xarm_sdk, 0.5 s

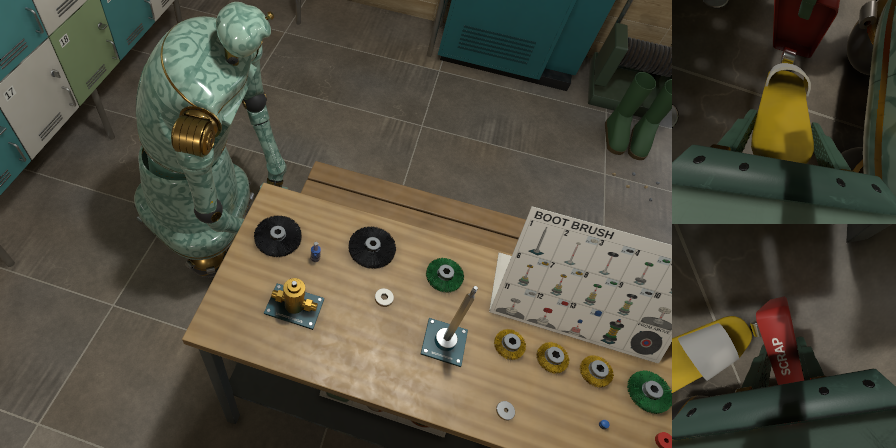R 298 -144 127, 1 1 -100, -2 -100 -1, 34. L 300 78 153, -1 -50 -87, -100 0 0, 73. Base. Camera 742 -1211 1994, -7 57 -82, 98 21 6
right.set_servo_cartesian([298.5, -144.5, 127.3, -179.2, -0.4, -0.9])
right.set_gripper_position(263)
left.set_servo_cartesian([299.9, 77.6, 152.5, 179.7, -30.0, -90.0])
left.set_gripper_position(562)
base.move(0.0, 0.0, 0.0)

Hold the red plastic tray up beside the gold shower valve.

right.set_servo_cartesian([298.8, -123.6, 126.9, -179.0, -0.7, -1.0])
right.set_gripper_position(192)
left.set_servo_cartesian([299.5, 76.5, 151.5, 179.8, -29.8, -90.0])
left.set_gripper_position(502)
